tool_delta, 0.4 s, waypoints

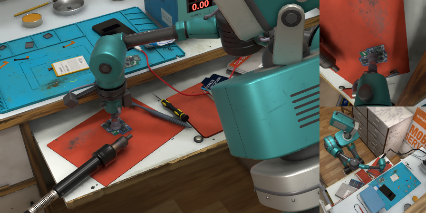R -152 768 936, -3 100 2, -57 -3 82, 40. Camera 772, -4 61 79, 100 7 0

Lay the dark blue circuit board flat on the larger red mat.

R491486441475515500500
